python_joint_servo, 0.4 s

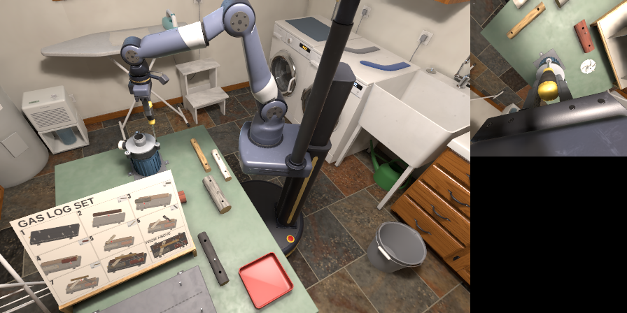R joints -11 30 72 0 78 0, 531 92 1134, 0 1 -100, -19 98 0, 31. Torso joints 572. Base. Camera 197 848 1724, 0 -68 -74, -100 -4 5
arm.servo_j([-0.189, 0.521, 1.262, 0.005, 1.353, -0.001])
arm.gripper.move(0.031)
torso.move(0.572)
base.move(0.000, 0.000, 0.000)

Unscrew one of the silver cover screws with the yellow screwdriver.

arm.servo_j([-0.191, 0.527, 1.253, 0.005, 1.362, 0.976])
arm.gripper.move(0.022)
